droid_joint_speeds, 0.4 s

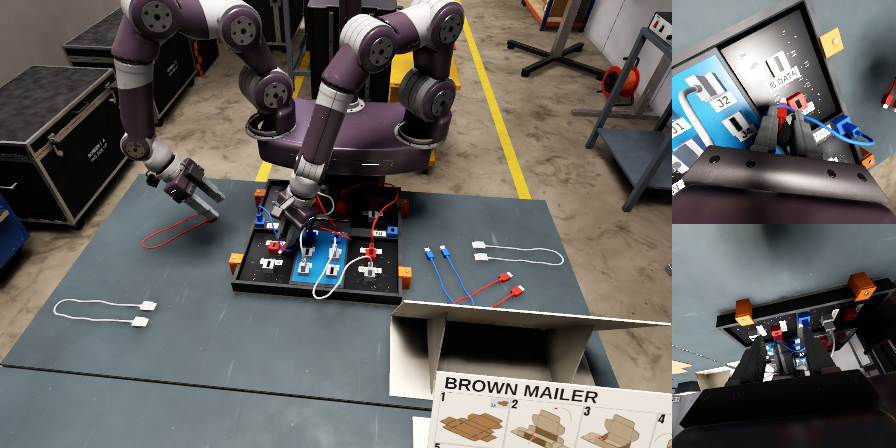R joints 53 19 40 106 24 48 -165, 233 -308 151, -5 58 -81, -100 -1 5, 52. L joints -54 4 79 75 -127 -8 -36, 260 -130 82, 8 -31 -95, -62 -76 19, 21. Torso joints 763. Base. Camera 987 64 837, -72 -7 -69, -9 100 0

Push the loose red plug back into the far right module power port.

[0.00, 0.04, 0.01, -0.02, 0.01, -0.03, -0.02, 0.45, 0.00, -0.01, 0.02, -0.01, 0.00, -0.01, -0.02, 0.78, 0.013, 0.000, 0.000, 0.000]
